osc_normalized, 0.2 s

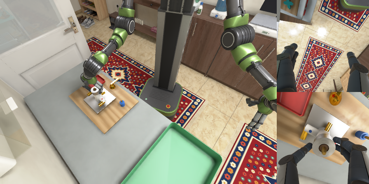R 611 -309 129, 0 1 -100, -27 96 1, 54, tips 0 -36 144, 12 34 146, -12 37 147. L 442 594 139, 0 0 -100, -100 0 0, 126, tips 0 75 145, 12 -74 147, -12 -74 147. Base. Camera 973 209 828, -53 -28 -80, -41 91 -5

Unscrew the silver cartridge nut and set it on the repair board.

[-0.002, 0.002, -0.001, -0.003, 0.006, -0.662, 0.13, 0.000, 0.000, 0.000, 0.000, 0.007, 0.003, 0.000, 0.000, 0.000, 0.000, 0.000, 0.000, 0.000, 0.000, 0.000, -1.00, 0.000, 0.000, 0.000, 0.000, 0.000, 0.000, 0.000, 0.000, 0.000, 0.000, 0.000, 0.000]
